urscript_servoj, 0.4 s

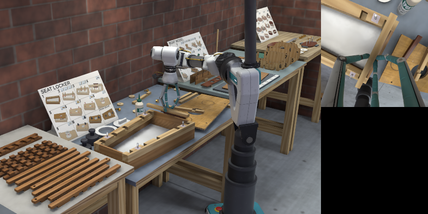R joints 70 65 -50 132 -88 108 23, 348 -224 136, 3 2 -100, -76 -65 -3, 16, tips 0 -24 200, 10 6 198, -5 6 199. Torso joints 283. Base. Camera 699 1793 971, -14 -92 -37, -99 15 1
servoj([1.2220, 1.1414, -0.8727, 2.3124, -1.5285, 1.8811, 0.4031])
rq_move(232)
set_thumb([0.000, -0.024, 0.200])
set_index([0.010, 0.006, 0.198])
set_middle([-0.005, 0.006, 0.199])
set_torso([0.283])
set_base([0.000, 0.000, 0.0000])

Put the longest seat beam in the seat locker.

servoj([1.2084, 1.1473, -0.9053, 2.3229, -1.5541, 1.8428, 0.3861])
rq_move(254)
set_thumb([0.000, -0.018, 0.198])
set_index([0.010, 0.005, 0.198])
set_middle([-0.002, 0.001, 0.197])
set_base([0.000, 0.000, 0.0002])
